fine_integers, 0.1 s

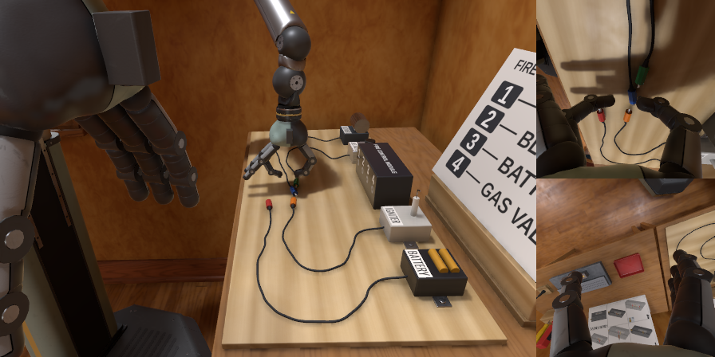R 497 -407 316, 0 0 -100, 0 100 0, 126, tips 0 -75 145, 23 74 147, 0 74 147, -23 74 147. L 471 235 37, 0 -11 -99, 97 26 -2, 27, tips 0 24 129, 23 -102 129, 0 -22 131, -23 -102 129. Base. Camera 652 -559 452, -25 85 -46, 96 27 -3
49664,-40704,31564,1,-31400,-22,12610,0,-7531,14509,2303,7364,14674,0,7364,14674,-2303,7364,14674,47081,23514,3735,18692,24348,-1299,2749,0,2352,12867,2303,-10241,12933,0,-2167,13051,-2303,-10240,12933,0,0,0

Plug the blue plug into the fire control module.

49699,-40713,31539,1,-31395,-20,12610,0,-7529,14510,2303,7361,14675,0,7361,14675,-2303,7361,14675,47423,23497,2965,18680,24363,-1296,2688,0,2305,12857,2303,-10190,12984,0,-2139,13058,-2303,-10189,12985,0,-4,-5
